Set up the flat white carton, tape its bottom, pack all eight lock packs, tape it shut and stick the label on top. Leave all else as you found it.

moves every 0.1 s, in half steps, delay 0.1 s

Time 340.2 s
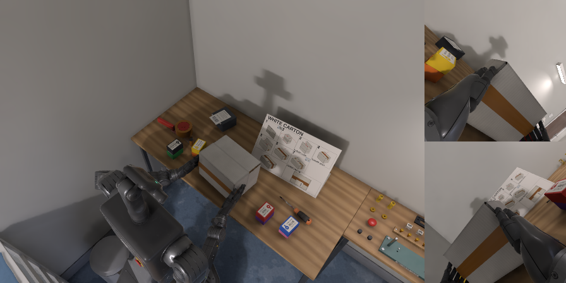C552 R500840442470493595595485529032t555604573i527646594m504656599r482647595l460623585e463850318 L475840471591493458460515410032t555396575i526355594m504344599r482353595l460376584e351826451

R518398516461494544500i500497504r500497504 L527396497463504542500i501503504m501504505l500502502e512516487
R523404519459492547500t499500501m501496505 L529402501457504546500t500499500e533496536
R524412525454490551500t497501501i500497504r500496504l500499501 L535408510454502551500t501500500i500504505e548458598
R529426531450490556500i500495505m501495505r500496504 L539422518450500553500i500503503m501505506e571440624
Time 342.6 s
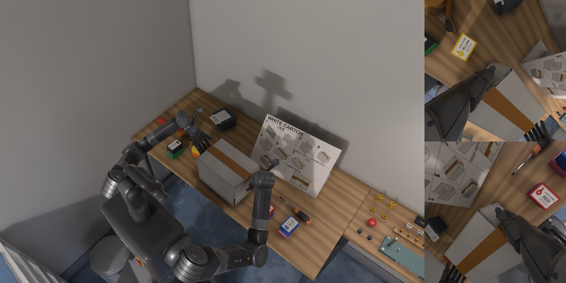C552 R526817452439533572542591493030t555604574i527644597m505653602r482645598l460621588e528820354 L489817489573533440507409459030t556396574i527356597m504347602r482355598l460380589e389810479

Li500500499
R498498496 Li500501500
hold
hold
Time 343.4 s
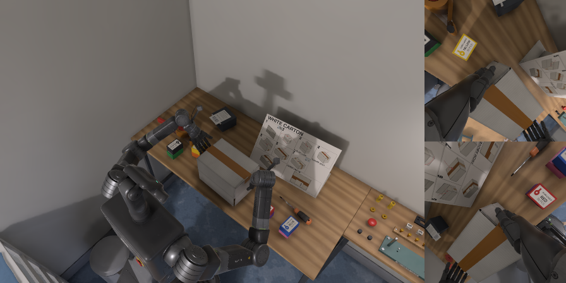C552 R527810451440534572542591493030t555604574i527644597m505653602r482645598l460621588e531816356 L488810490573533440508409459029t556396574i527357597m504347602r482355598l460380589e390807481

R488454503495476462500e530442519 L489440509
R479472509492466445500e537430517 L487450511
R471490516490458429500 L485460511
R462504522489452419500 L482466514
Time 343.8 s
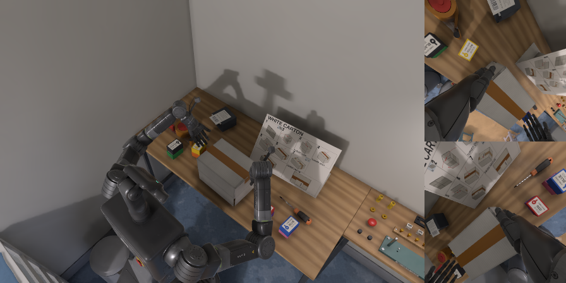C552 R524804452440553560566575499030t555604574i527644597m505653602r482645598l460621588e536804360 L486800492573533440508409459029t556396574i527357597m504347602r482355598l460380589e391802483

R453510528490448414500 L482470514
R449514530491448413500 L482470514
R446518530494448412500 L482470514
R442522530496446413500 L482468514
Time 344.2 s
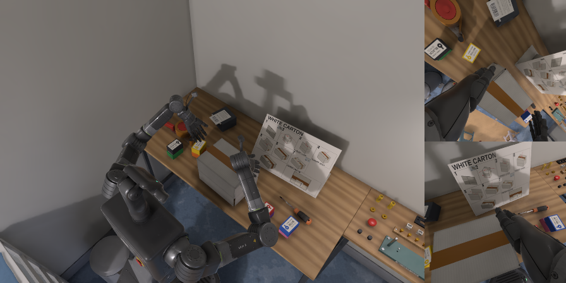C552 R517807457464585538593529523030t555604574i527644597m505653602r482645598l460621587e536796368 L482794495573533440508409459029t556396574i527357597m504347602r482355598l460380589e390799484

R439528527498444417500e492470531 L483468513
R434534524498442417500 L485470511
R430540519497438419500 L483470513e489474509
R429540513496440426500 L483472513e479468509
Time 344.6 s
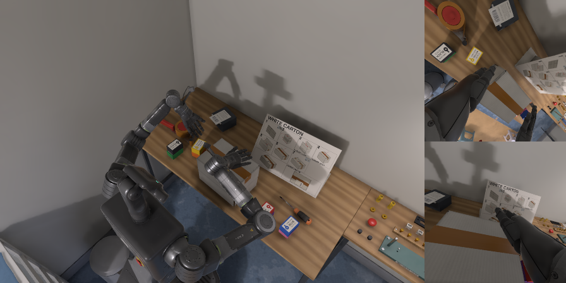C552 R508813462499595530583484553030t555604574i527644597m505653602r482645598l460621587e535792373 L479789498573533440507409459029t556396574i527357597m504347602r482355598l460380589e390796485

R451528507496460450500 L489480509e483474507
hold
L502496497
R503498495500500503500
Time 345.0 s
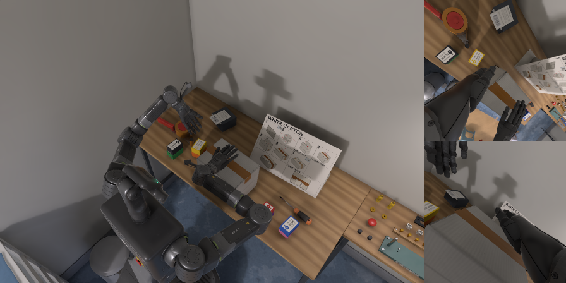C552 R499819464524592531554460574030t555604574i527644597m505653602r482645598l460621587e533789377 L477786500573533440507409459029t556396574i527357597m504347602r482355598l460380589e388792487

hold
R500498497
hold
Lt510507505i499504506m500502503
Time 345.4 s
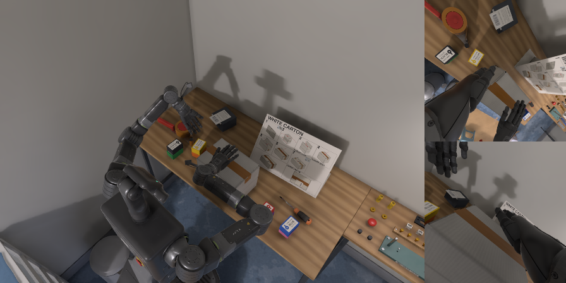C552 R499819464523592531555461574030t555604574i527644597m505653602r482645598l460622587e533789376 L477786500573533440507409459029t556396574i527357597m504347602r482355598l460380589e388792487

Lt522532520i497515515m500512511r501505506l500497497
Rl500500499 Lt514562538i496524521m500527518r502512511l503501502
Lt480584544i496531520m499532517r504527519l507510509
Lt442585529m499531511r504526516l509513512
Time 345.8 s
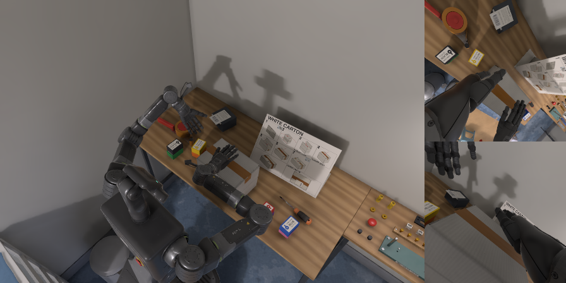C552 R499819464523592531555461574030t555604574i527644597m505653602r482645598l460621588e533790376 L477786500573533440507409459045t576426594i524371611m505360614r483361604l461379588e388792487

Rl500500499 Lt447557511i498513506m500521505r503522511l507509508
Rl499503496 Lt471528499r501513505l504505504
Lt493511498m500504501l502505504
L495502504503502500500t494497500i500503501m500504501r500505501l502505503
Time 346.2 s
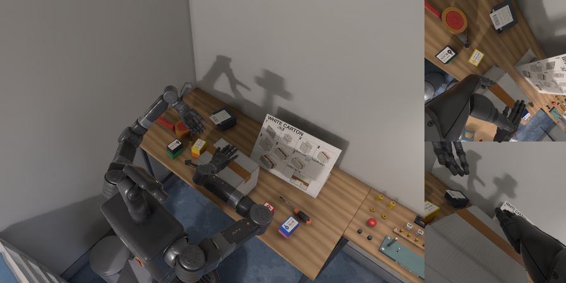C552 R499819464523592531555461574030t555604574i527644597m505653602r482645598l461619590e533790376 L477786500573533440507409459096t520510624i521395625m504393625r487392621l470393601e388792487

Rl500503496 L469522537521516505500t495489501i500509501m500509501r500509500l502507504
L442544574539532511500t496485501i500512500m500512500r500512500l501508504
L422558599551542514500i500510500m500511500r500511500
L417562603553544516500i500509499m500511499r500512500l500507503
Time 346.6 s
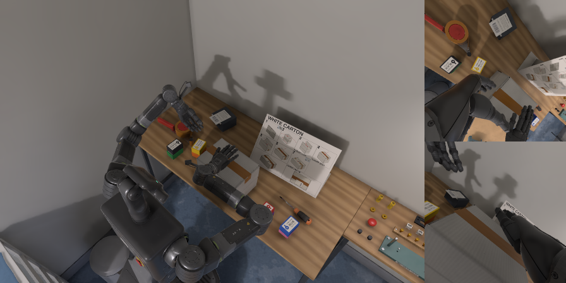C552 R499819464523592531555461574030t555604574i527644597m505653602r482645598l461620589e533790376 L472790507566543438505415447084t515502624i521405626m504402626r487401622l472401605e385790487

L418562601554544517500i500512500m500512500r500512500l500507503
R501498496 L419562599554544517500t500499498i500511500m500512500r500512500l500511503
L420562598556544515500t500493499i500505500m500511500r500510500l500510501
L420564598556544515500t500489500i500505500m500505500r500505500l500508500
